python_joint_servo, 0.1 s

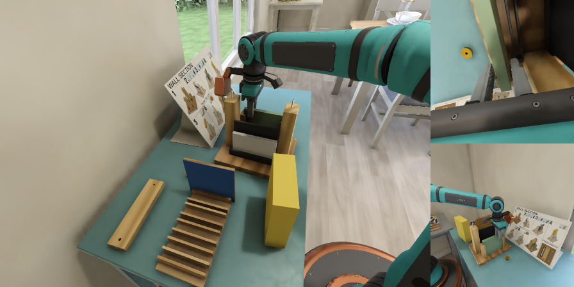R joints 34 3 98 0 78 -35, 578 -355 139, 0 0 -100, -1 100 0, 26. Camera 396 282 581, 36 -65 -67, -90 -42 -7
arm.servo_j([0.601, 0.057, 1.717, -0.003, 1.366, -0.608])
arm.gripper.move(0.026)

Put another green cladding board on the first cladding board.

arm.servo_j([0.601, 0.058, 1.716, -0.003, 1.367, -0.609])
